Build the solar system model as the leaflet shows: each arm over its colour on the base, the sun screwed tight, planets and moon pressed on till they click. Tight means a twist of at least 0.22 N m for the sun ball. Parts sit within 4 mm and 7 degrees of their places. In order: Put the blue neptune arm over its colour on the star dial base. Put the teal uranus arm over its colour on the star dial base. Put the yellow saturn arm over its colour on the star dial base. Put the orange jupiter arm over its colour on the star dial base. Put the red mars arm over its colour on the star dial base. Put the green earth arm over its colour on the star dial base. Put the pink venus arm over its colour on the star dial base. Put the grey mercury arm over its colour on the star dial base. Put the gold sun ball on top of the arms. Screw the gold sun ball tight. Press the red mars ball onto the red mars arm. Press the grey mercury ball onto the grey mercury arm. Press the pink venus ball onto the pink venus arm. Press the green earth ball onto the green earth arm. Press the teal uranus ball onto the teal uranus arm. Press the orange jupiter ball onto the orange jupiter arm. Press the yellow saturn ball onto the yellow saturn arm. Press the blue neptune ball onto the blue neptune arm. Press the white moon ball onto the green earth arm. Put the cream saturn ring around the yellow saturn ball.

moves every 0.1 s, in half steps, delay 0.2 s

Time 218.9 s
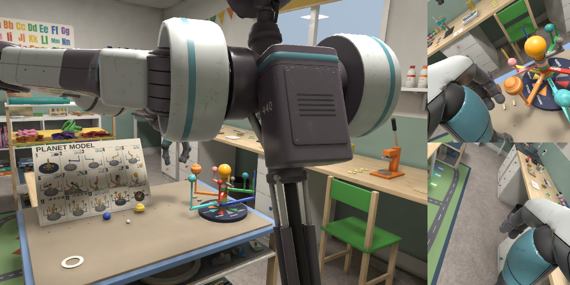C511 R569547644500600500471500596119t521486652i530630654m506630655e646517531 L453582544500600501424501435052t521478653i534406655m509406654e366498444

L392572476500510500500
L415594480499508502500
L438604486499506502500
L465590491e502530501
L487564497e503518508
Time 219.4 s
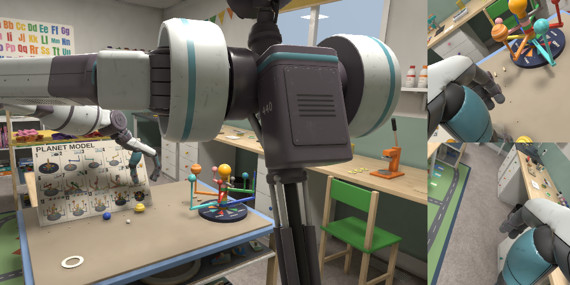C511 R569546644500600500471500596119t521486652i530630654m506630655e647517531 L430604538500600500420500441052t521478653i534406655m509406654e362508431

L499532502e502508507
Le502504504
hold
hold
hold
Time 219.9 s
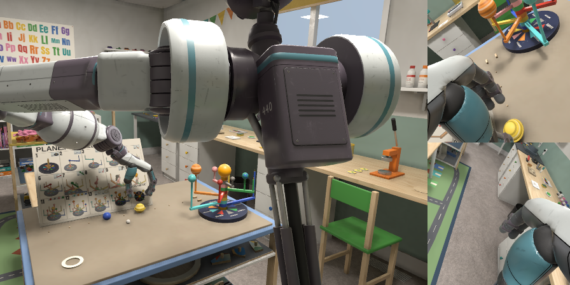C511 R569546644500600500471500596119t521486652i530630654m506630655e647517531 L429610538500600500420500441052t521478653i534406655m509406654e362511432

L500500500
L499510502
L496530502
L496544502
L499544502
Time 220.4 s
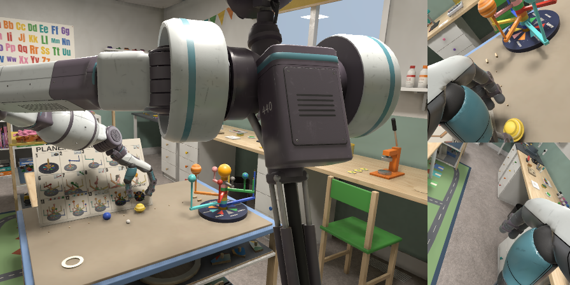C511 R569547644500600500471500596119t521486652i530630654m506630655e647517531 L428614538500600500420500441052t521478653i534406655m509406654e363512433

L499540502e504512511
L500534500e504510511
L500524500e503508505
Le502504501
L500502500
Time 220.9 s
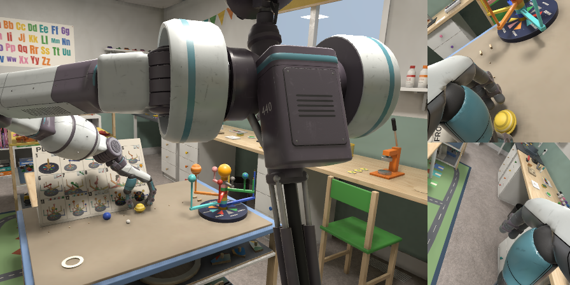C511 R569546645500600500471500596119t521486652i530630654m506630655e647517531 L428623538500600500420500441052t521478653i534406655m509406654e364516435

hold
Lt500496500i500504500m500504500
Lt500494500i500506500m500505500
Lm500505500
Lt500495500i500506500m500505500
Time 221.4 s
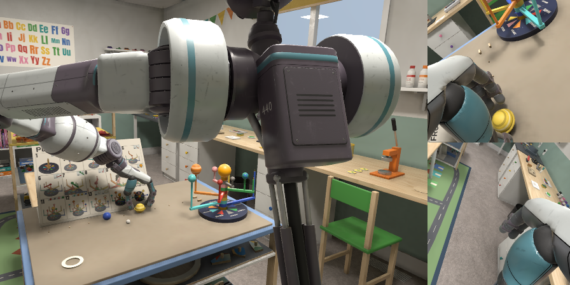C511 R569547644500600500471500596119t521486652i530630654m506630655e647517531 L428623538500600500420500441046t521475653i534409655m509409654e364516435

Lt500496500i500506500m500505500
Lt500496500i500506500m500505500
Lt500495500i500506500m500505500
Lt500495500i500506500m500505500
Lt500495500i500506500m500505500
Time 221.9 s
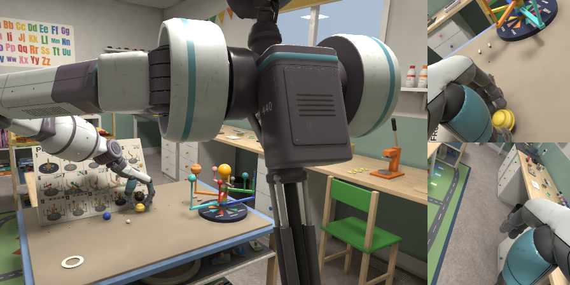C511 R569547644500600500471500596119t521486652i530630654m506630655e647517531 L428623538500600500420500441031t522469654i534418655m509417654e364516435

Lt500499500i500501500m500501500
Lt500495499i500502499m500502499
Lt501491497i499503498m500503498
Lt501489497i499505498m500505498
hold
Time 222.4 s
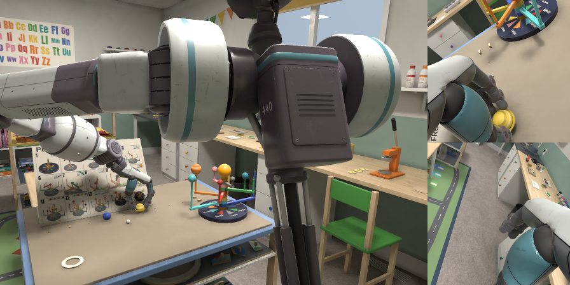C511 R569547644500600500471500596119t521486652i530630654m506630655e647517531 L428623538500600500420500441027t522467653i534421655m509417655e364516435

Li499506499m499507498
hold
hold
hold
L500482500
